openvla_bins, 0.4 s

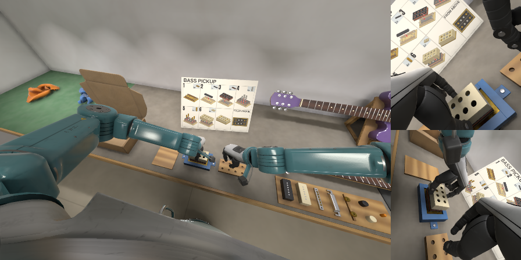R 144 140 563, 0 64 77, -49 -67 55, 7, tips 15 31 124, 15 63 125, 7 43 74. L 18 116 644, -2 70 72, -27 69 -67, 30, tips 14 -15 124, 14 -76 125, 6 -45 62. Base. Head 16 50. Camera 1455, 0 -64 -77

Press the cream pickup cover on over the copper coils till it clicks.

128 128 128 128 128 128 17 128 128 128 128 128 128 128 128 128 128 134 131 134 128 125 39 128 128 128 128 128 128 128 128 128 128 128 128 128 128
